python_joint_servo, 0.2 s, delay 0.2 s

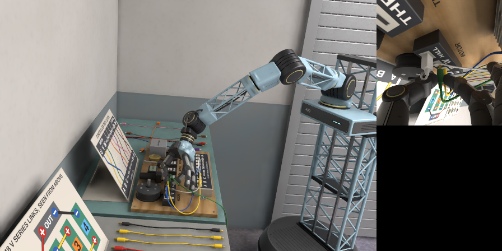R joints -21 72 -37 74 -72 -49 -16, 1010 123 907, 53 45 -72, -60 80 5, 6, tips 0 -14 175, 30 94 176, 0 15 178, -30 94 176. Torso joints 624. Base. Camera 1528 1372 1612, -40 -86 -32, -92 39 8
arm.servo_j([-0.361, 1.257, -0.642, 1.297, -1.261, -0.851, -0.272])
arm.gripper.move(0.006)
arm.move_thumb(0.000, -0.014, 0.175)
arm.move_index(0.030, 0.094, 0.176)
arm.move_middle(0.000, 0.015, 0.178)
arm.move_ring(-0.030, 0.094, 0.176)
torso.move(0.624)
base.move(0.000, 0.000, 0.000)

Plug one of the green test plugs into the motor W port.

arm.servo_j([-0.363, 1.242, -0.640, 1.338, -1.246, -0.858, -0.307])
arm.gripper.move(0.000)
arm.move_thumb(0.000, 0.009, 0.164)
arm.move_index(0.030, 0.095, 0.176)
arm.move_middle(0.000, -0.020, 0.159)
